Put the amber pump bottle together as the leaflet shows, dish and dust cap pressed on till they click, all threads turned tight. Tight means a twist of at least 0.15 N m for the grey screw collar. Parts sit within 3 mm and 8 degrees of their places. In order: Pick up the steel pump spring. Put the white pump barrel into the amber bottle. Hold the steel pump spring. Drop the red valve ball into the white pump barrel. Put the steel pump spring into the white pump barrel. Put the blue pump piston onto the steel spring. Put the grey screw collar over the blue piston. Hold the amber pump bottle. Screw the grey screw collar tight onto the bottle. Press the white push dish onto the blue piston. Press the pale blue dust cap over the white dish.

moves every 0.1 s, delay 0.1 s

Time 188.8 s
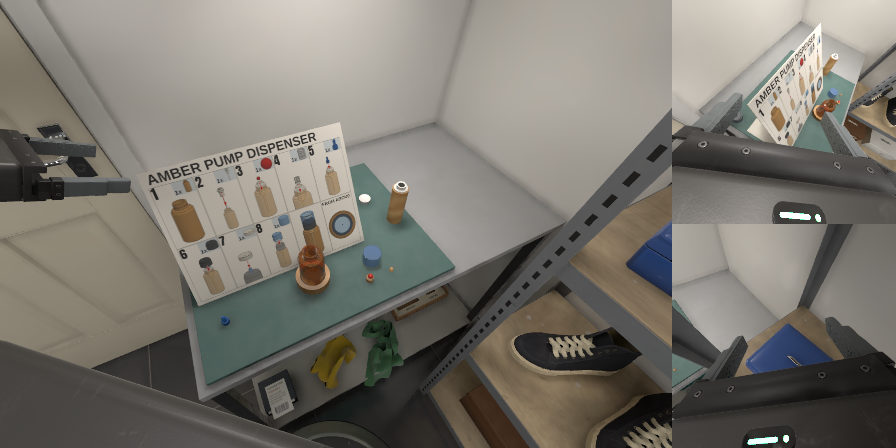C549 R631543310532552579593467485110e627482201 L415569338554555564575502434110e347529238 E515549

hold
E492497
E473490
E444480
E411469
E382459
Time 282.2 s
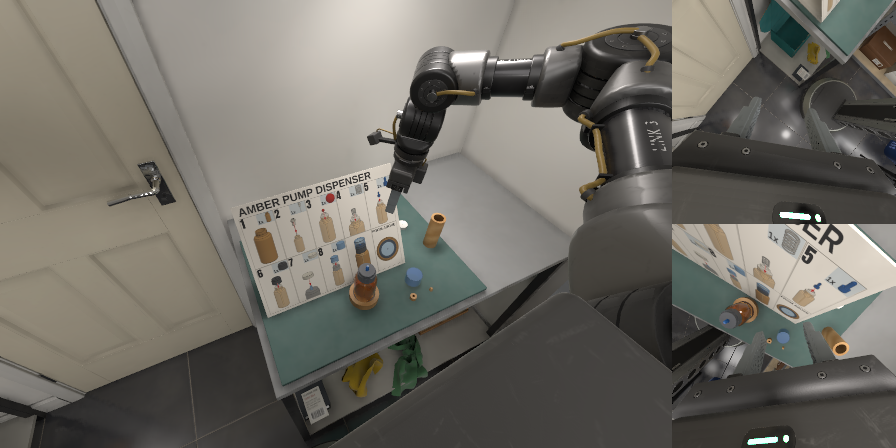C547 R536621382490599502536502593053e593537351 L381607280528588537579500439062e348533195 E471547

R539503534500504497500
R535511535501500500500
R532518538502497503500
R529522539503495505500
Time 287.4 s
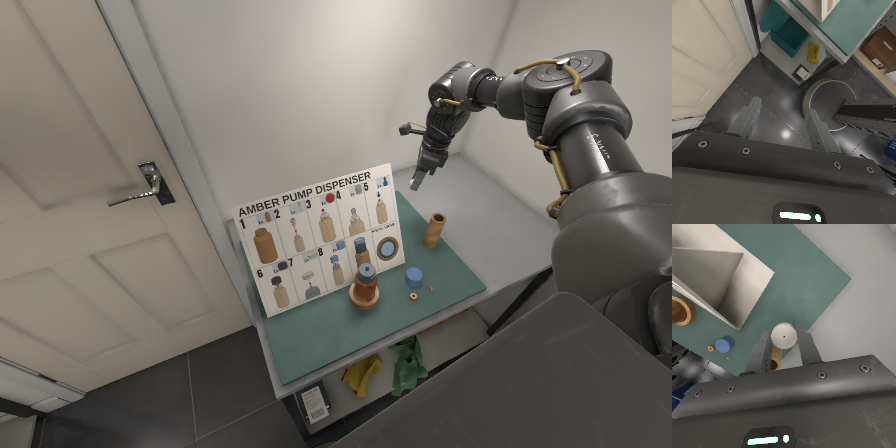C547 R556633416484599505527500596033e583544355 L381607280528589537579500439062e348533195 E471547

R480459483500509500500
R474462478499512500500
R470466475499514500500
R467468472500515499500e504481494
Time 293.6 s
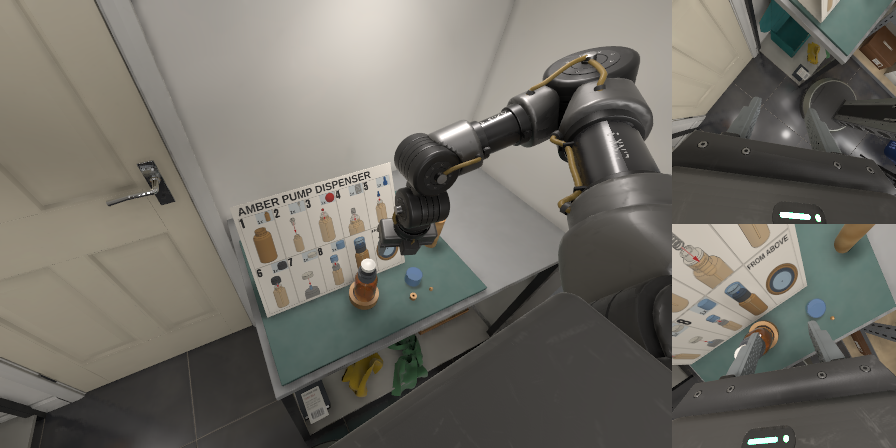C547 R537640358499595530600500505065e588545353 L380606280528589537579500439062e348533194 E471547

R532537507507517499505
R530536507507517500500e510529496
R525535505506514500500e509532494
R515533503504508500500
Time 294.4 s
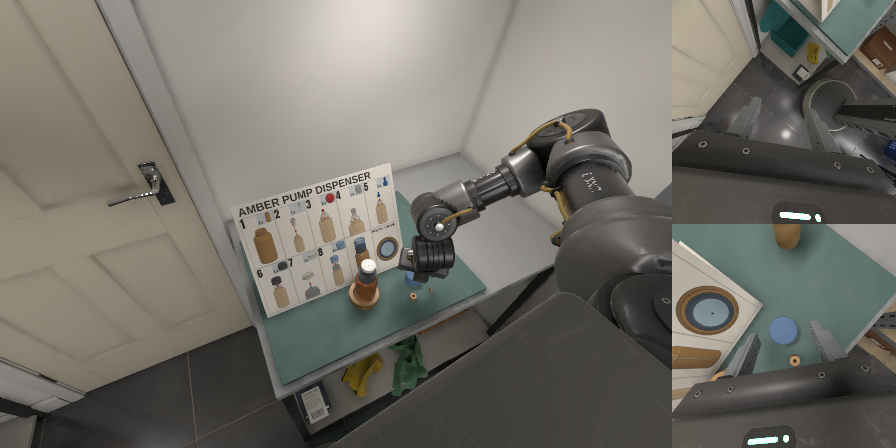C547 R554667362512590541596500472070e593565351 L381607280528589537579500439062e348533195 E471547

hold
hold
R500504502
R500509504
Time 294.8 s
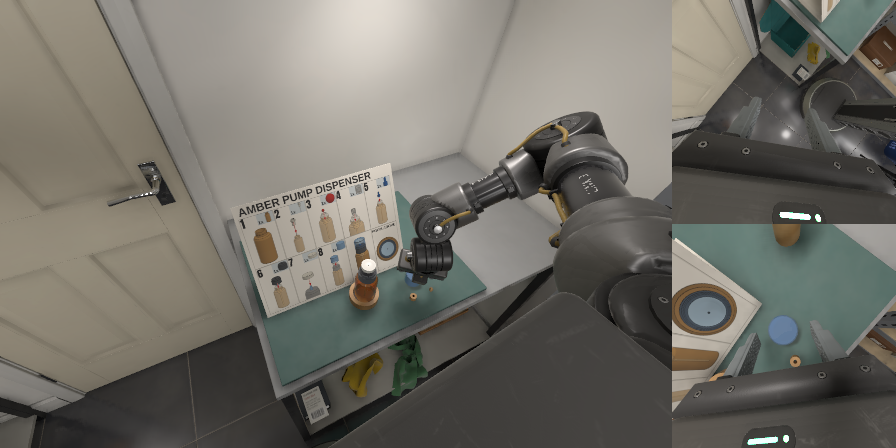C547 R554668362512590541596500472070e593566351 L381607280528589537579500439062e348533195 E471547

R500515505500499500500
R500517505
R500514503
R500509501
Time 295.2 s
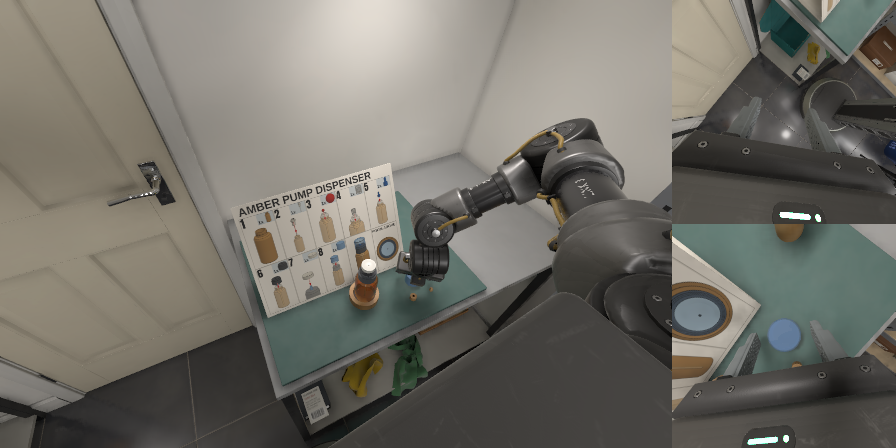C547 R554673364512590541596500473070e593569350 L381607280528589537579500439062e348533195 E471547

R499504500
hold
hold
R501500500500500500467
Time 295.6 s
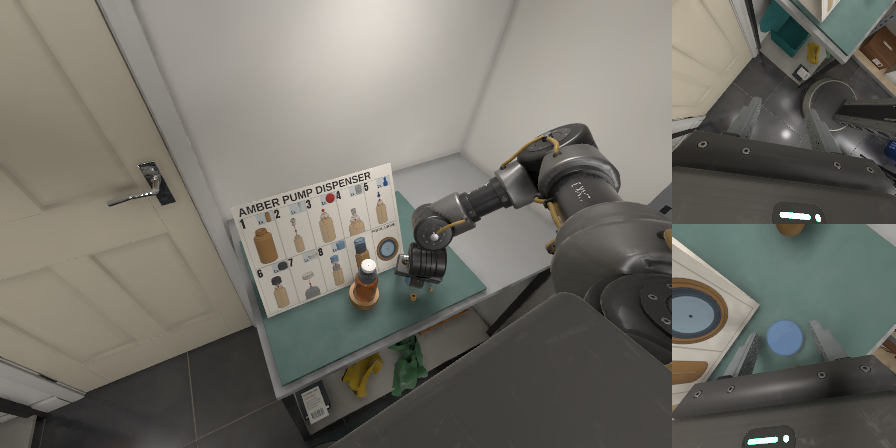C547 R554676365512590541596500473070e592570350 L381607280528588537579500439062e348533195 E471547

hold
hold
hold
hold
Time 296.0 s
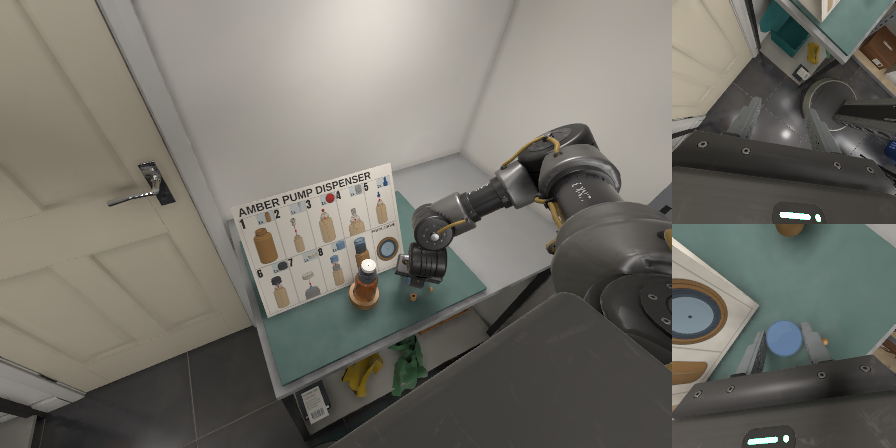C547 R554676365512590541596500473045e592570350 L381607280528589537579500439062e348533195 E471547

hold
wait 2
R500489500500500500494
R499476500
R495462501500499500500
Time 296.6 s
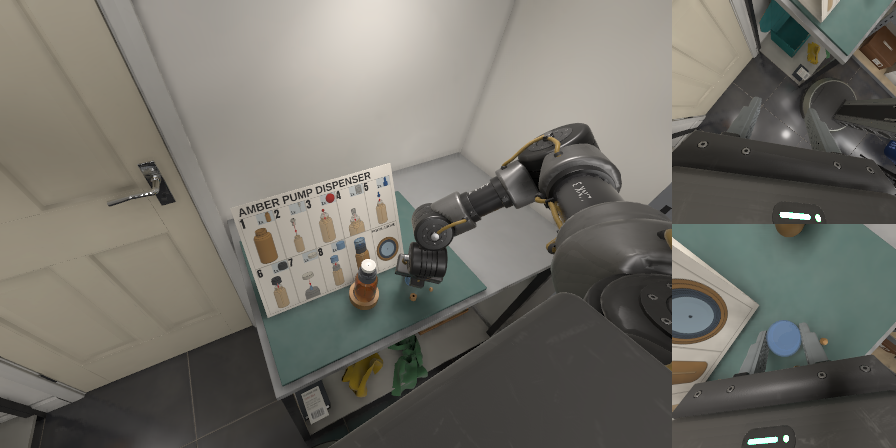C547 R554674364512590541596500473042e593570350 L381607280528589537579500439062e348533195 E471547

R489455501500497500500e496472506
R483451503500494500500e490468507
R478452504500493499500e486470509
R475453504500493499500e482469508
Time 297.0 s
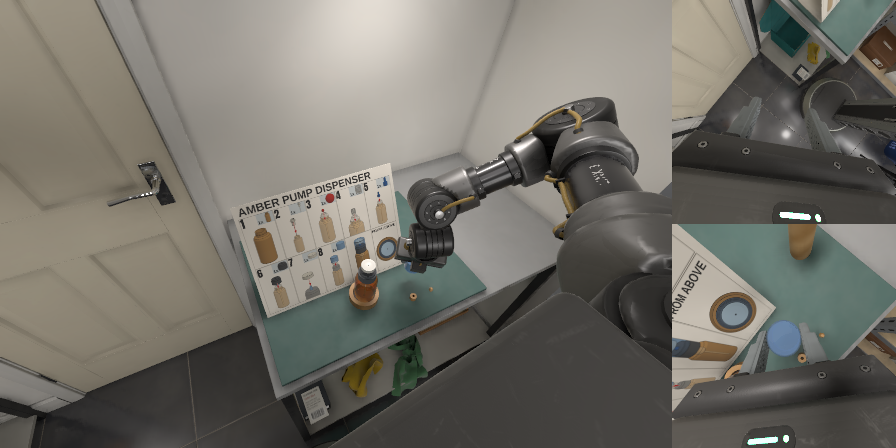C547 R550656365508590542598501478042e592558352 L380606280528589537579500439062e348533195 E471547

R472454502500492499500e475461509
R470465493500493499500e464464511
R464474485500494500500e450464511
R459485477500495500500e433469511
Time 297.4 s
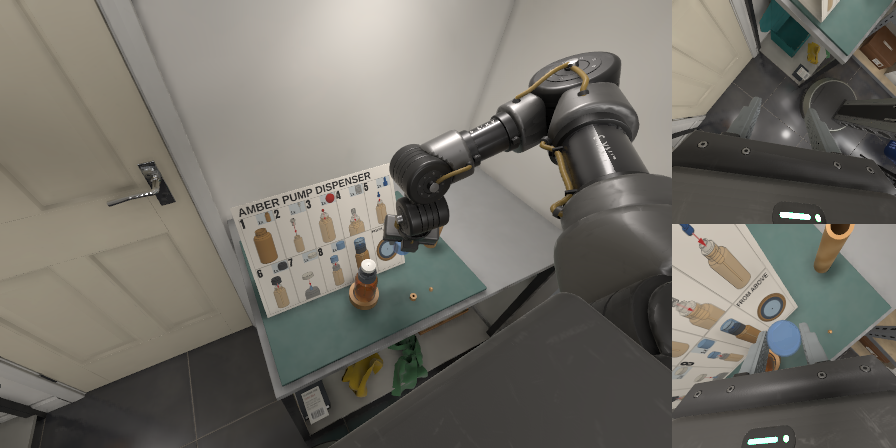C547 R539639365505590543599500489042e582545355 L380607280528589537579500439062e348533195 E471547

R458491472500496500500e420473506
R463496473500497500500
R471502478
R484506487499499500500
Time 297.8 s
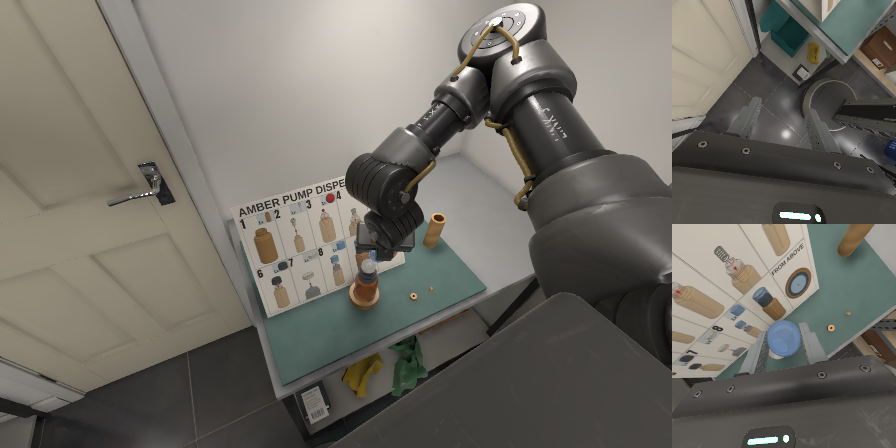C547 R523634354502590543600500495042e554534358 L381607280528589537579500439062e348533195 E471547

R495508496
R500507500
hold
R500500500
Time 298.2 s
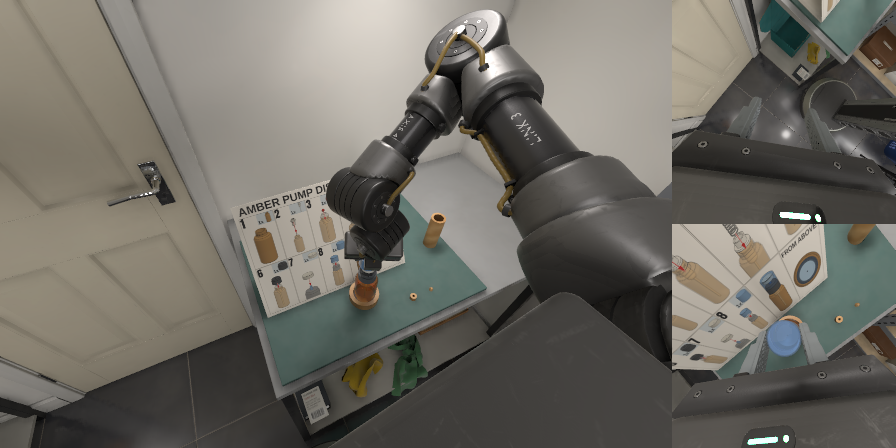C547 R518637351502590543600500495042e546536358 L381607280528589537579500439062e348533195 E471547

hold
hold
hold
R501500500
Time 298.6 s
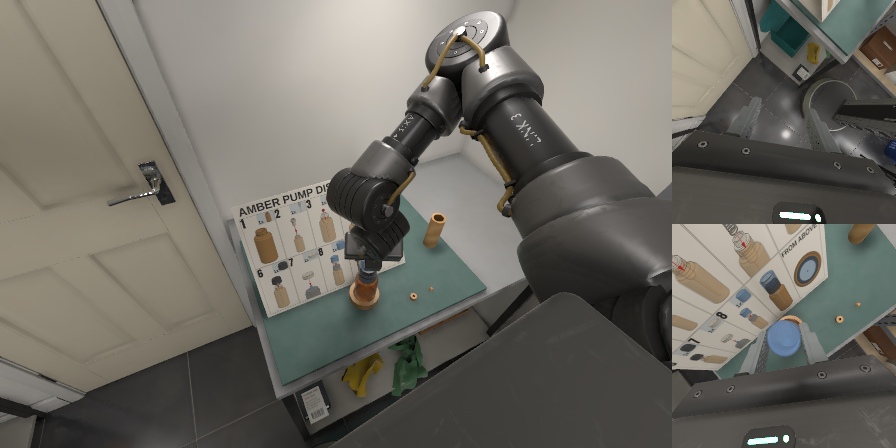C547 R518637351502590543600500495042e546536358 L381607280528588537579500439062e348533195 E471547

R501500500
hold
hold
R500503500
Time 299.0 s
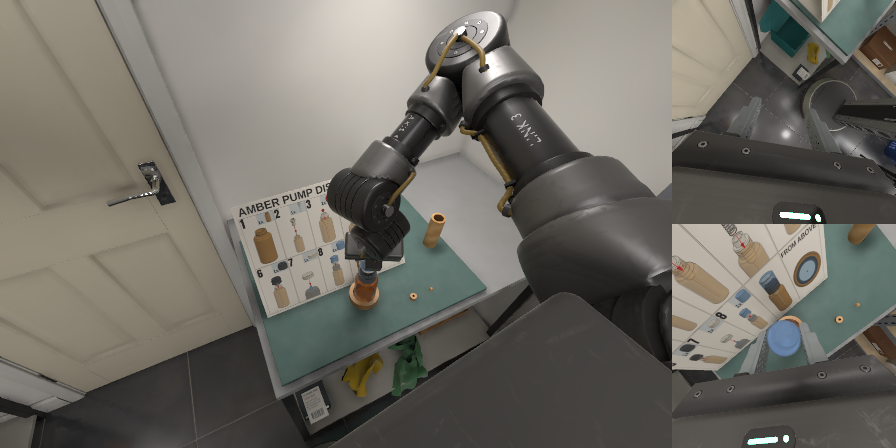C547 R518637351502590543600500495042e546536358 L381607280528589537579500439062e348533195 E471547

R501506500501500499500
R501510500
R501512499
R501510500
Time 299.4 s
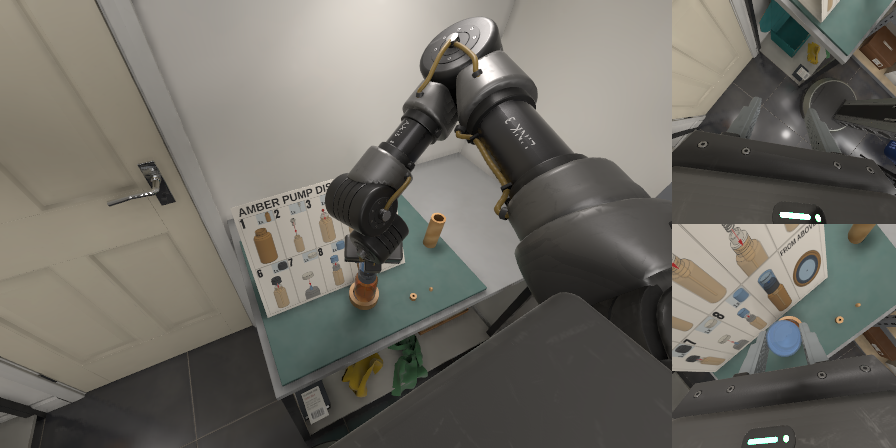C547 R519639351503590543600499495043e544539359 L381607280528589537579500439062e348533195 E471547

R500506500
R500502500500500501504
hold
hold
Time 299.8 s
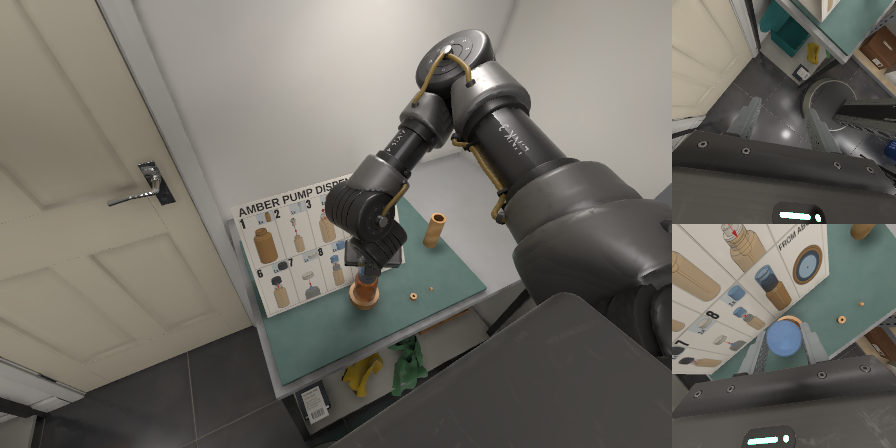C547 R519642351502590543600500495044e544542359 L381607280528589537579500439062e348533195 E471547

hold
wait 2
R500501500
R500503500
R500504500
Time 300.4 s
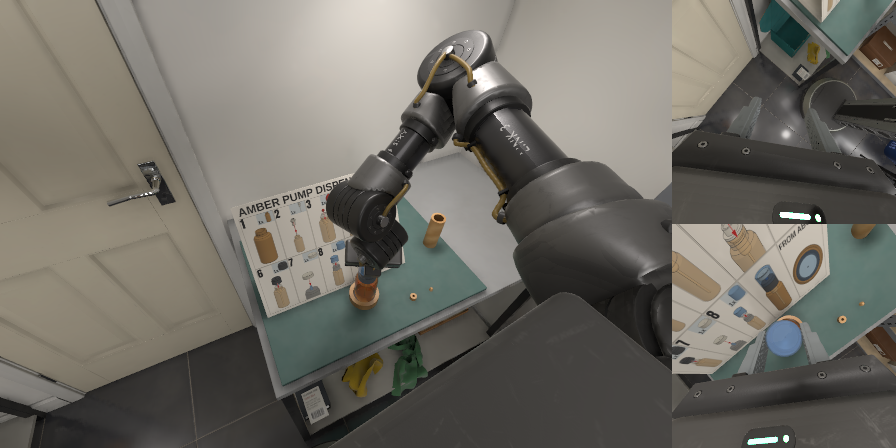C547 R519643351502590543600500495045e545542359 L381607280528589537579500439062e348533195 E471547

R500504500
R500504500
R500504500
R501503500
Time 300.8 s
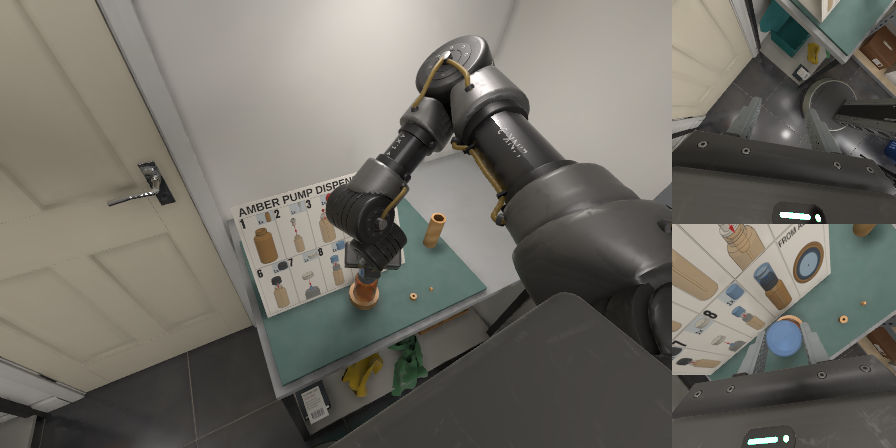C547 R519644351502590543600500495045e545543359 L381607280528588537579500439062e348533195 E471547

hold
R500500500
hold
hold
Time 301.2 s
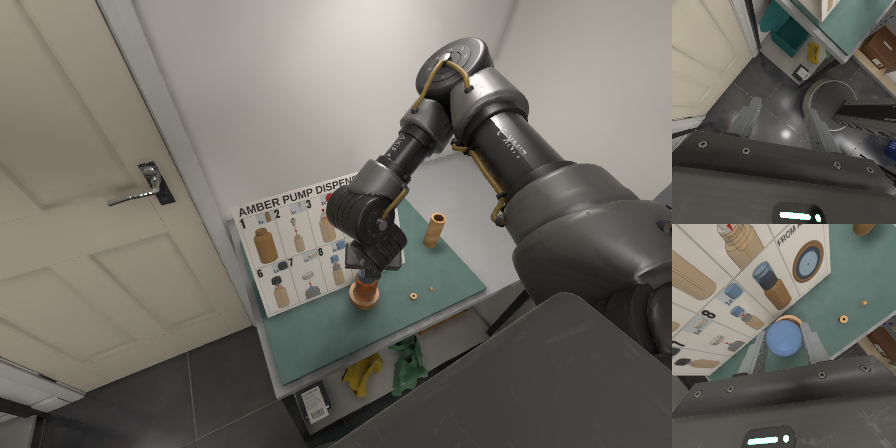C547 R519644351502590543600500495045e545544359 L381607280528589537579500439062e348533195 E471547

hold
hold
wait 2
R500501500
R500502500
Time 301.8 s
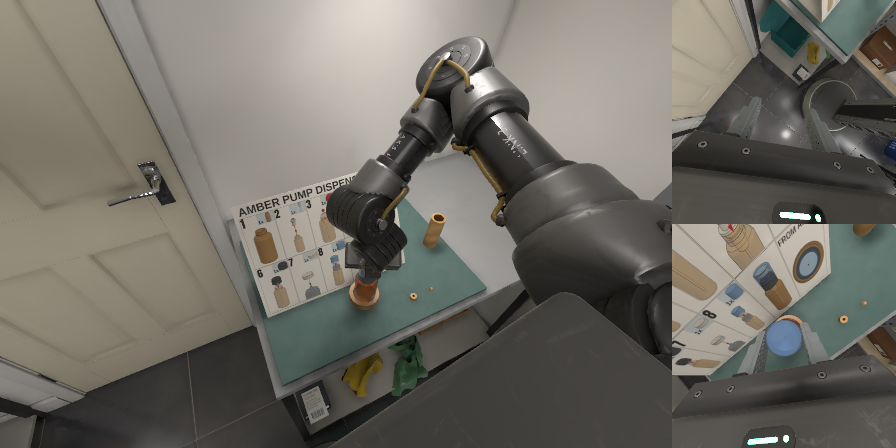C547 R519644351502590543600500495045e545544359 L381607280528589537579500439062e348533195 E471547

R500504500500499499500
R500505500
R500506500
R500508500499500500500
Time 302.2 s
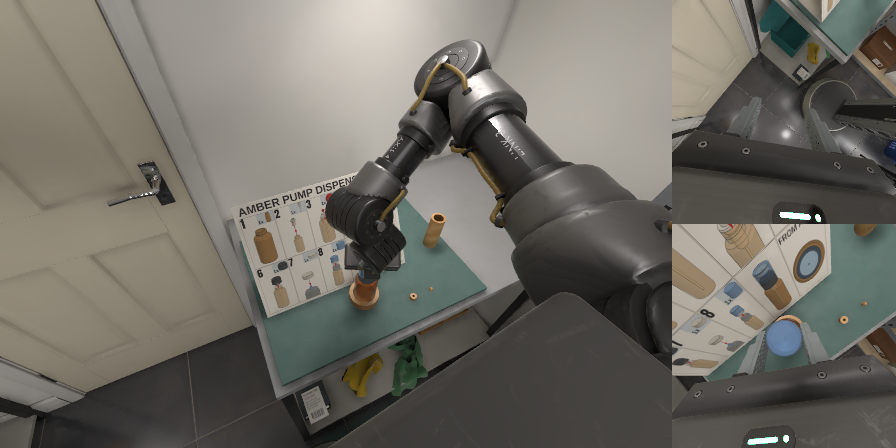C547 R519645351502590543600499496045e544545359 L381607280528588537579500439062e348533195 E471547

R500509500
hold
R500509500499500500490
R500508500
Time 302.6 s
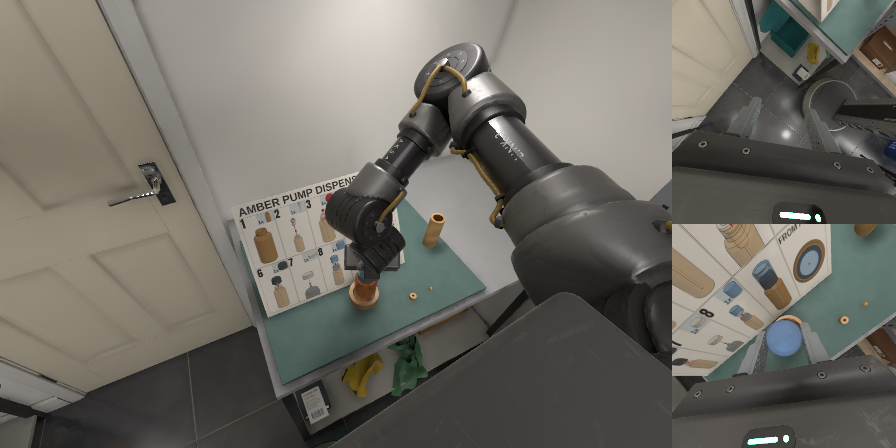C547 R518646352502590544600499497045e544546360 L380607280528588537579500439062e348533196 E471547

R500504500
R500501500
R501500500
hold
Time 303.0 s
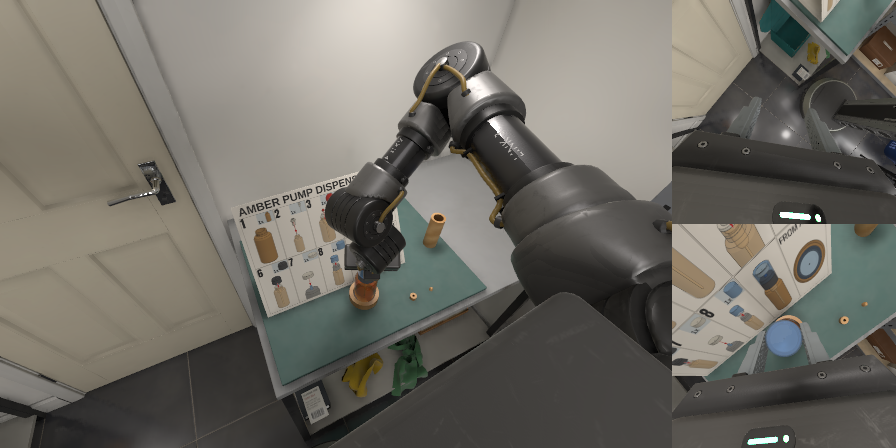C547 R519646351502590544600499497044e544545359 L381607280528588537579500439062e348533195 E471547

hold
R500500499
hold
R500500500499500500517
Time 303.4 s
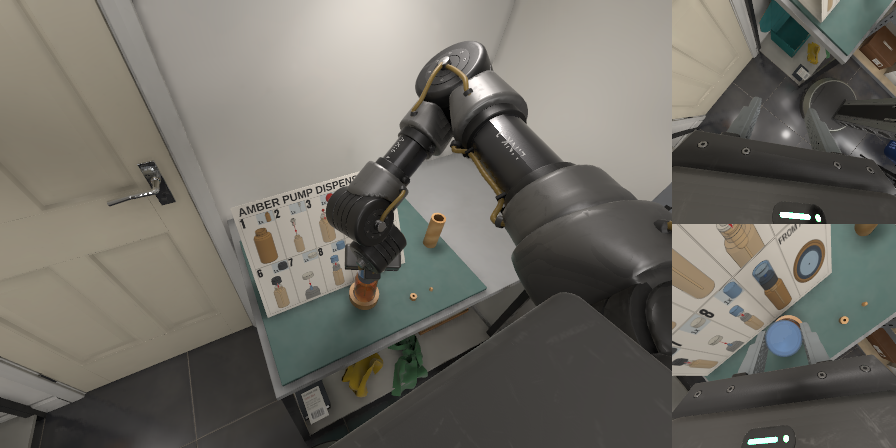C547 R519646351502590543600499497044e545545359 L381607280528588537579500439062e348533195 E471547

hold
hold
hold
R500498500
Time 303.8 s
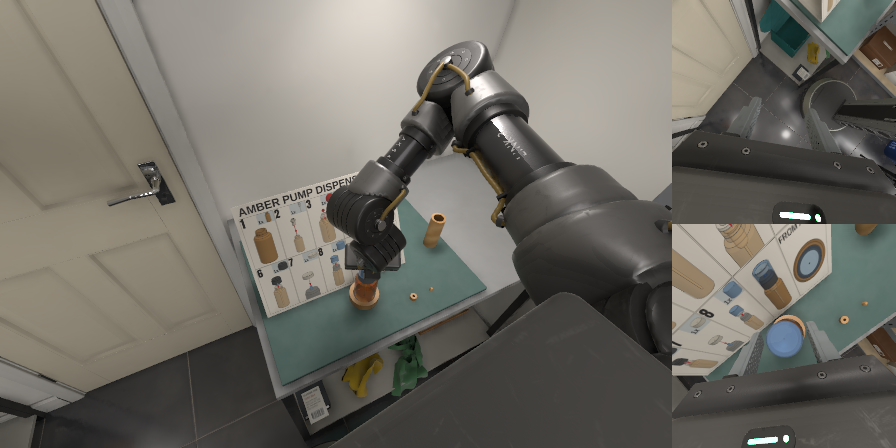C547 R519646351502590543600499497061e545545359 L381607280528589537579500439062e348533195 E471547

R500491500
R499482500
R494472499500499500500e493469495
R486466498500497500503e485457491
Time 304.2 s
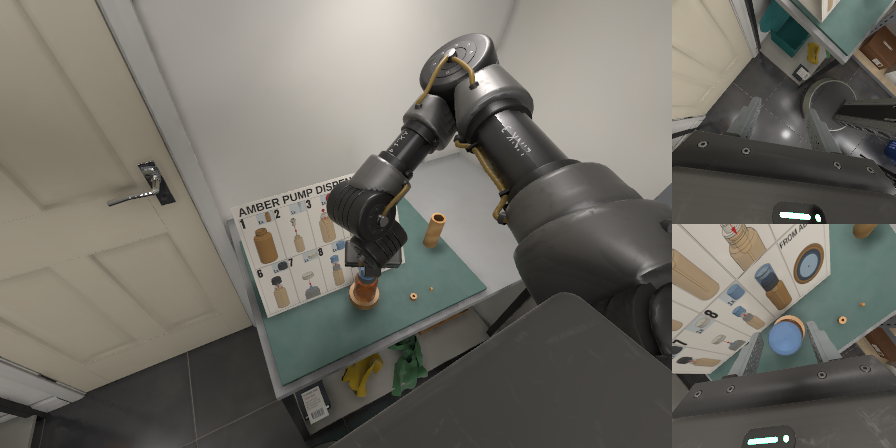C547 R519642351502590543600499497061e546542359 L381607280528589537579500439062e348533195 E471547

R473468497500493500500e480461489
R461474495500490500500e477472490
R455479495499489500500e478481491
R455480496499489500500e480483491
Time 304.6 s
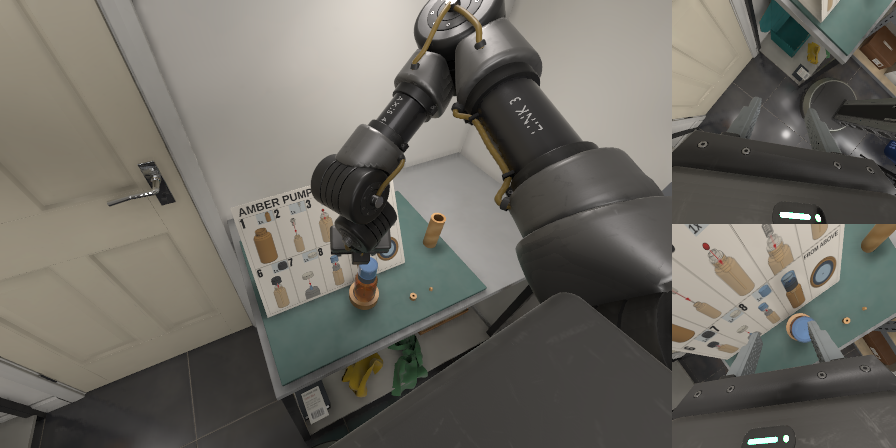C547 R508629350498590543600500506064e538527355 L381607280528589537579500439062e348533195 E471547

R460483496499489501500e484486491
R465485495500491501500e486488493
R476489496500494500500
R485493498500496500500
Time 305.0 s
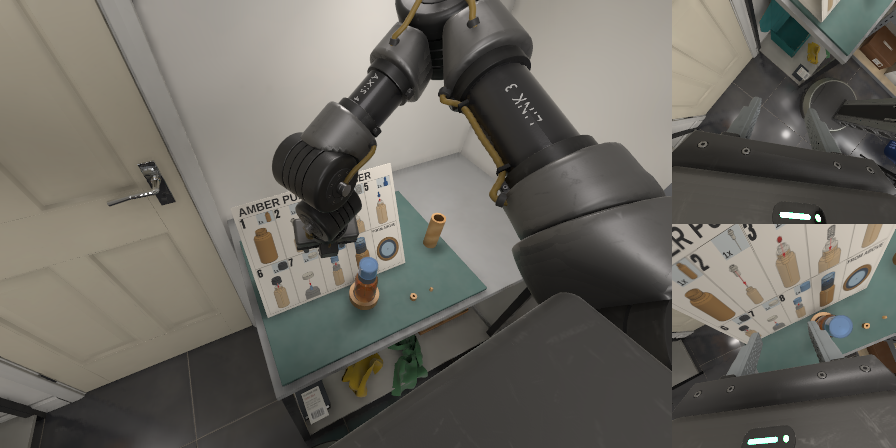C547 R491622348491591541598500521064e531520351 L381607280528589537579500439062e348533195 E471547

R493496500
hold
hold
hold
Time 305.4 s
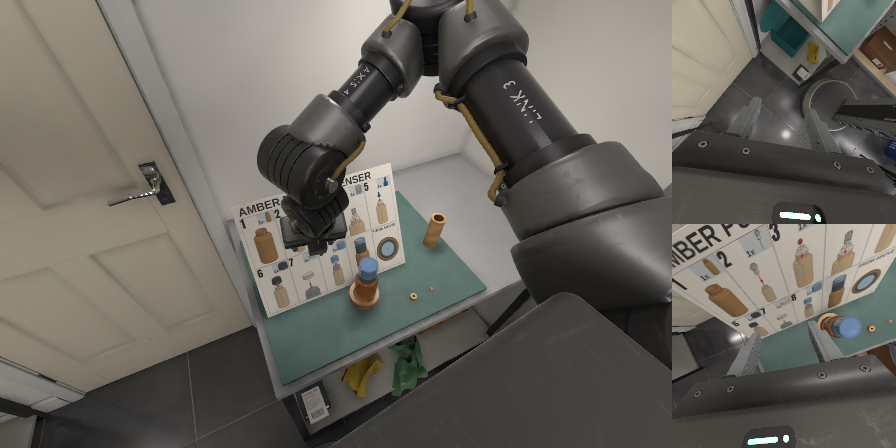C547 R487620347490591541597500524064e529519350 L381607280528588537579500439062e348533195 E471547

hold
hold
hold
R500500500
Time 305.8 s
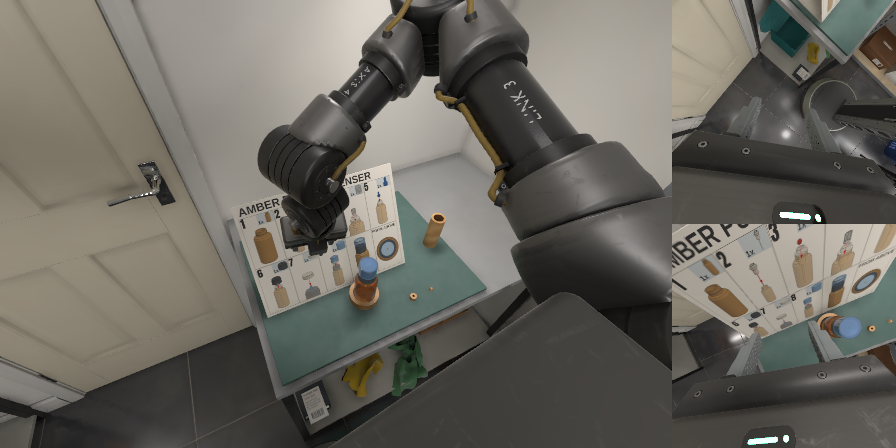C547 R487620348490591541597500524064e529519351 L381607280528588537579500439062e348533195 E471547

hold
hold
hold
hold
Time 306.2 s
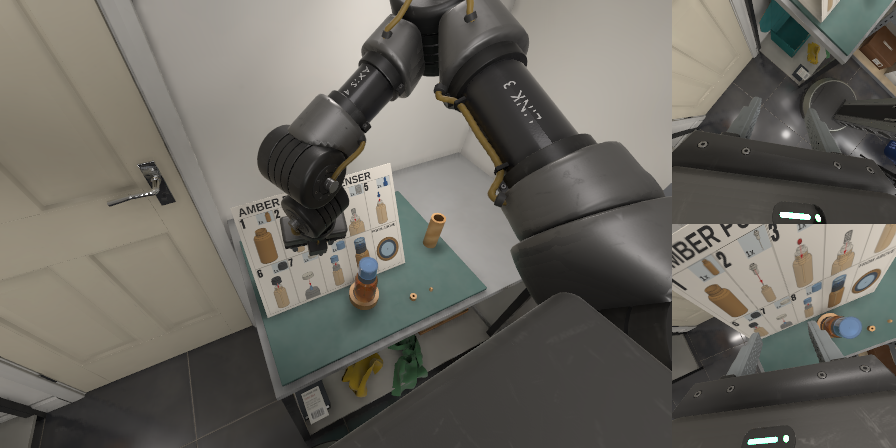C547 R487620347490591541597500524064e529519350 L381607280528589537579500439062e348533195 E471547

hold
hold
hold
hold
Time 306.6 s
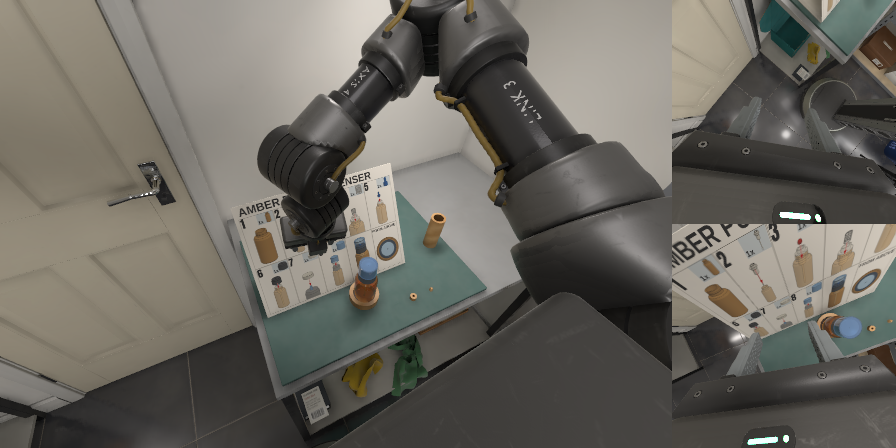C547 R487620347490591541597500524064e529519350 L381607280528588537579500439062e348533195 E471547

done
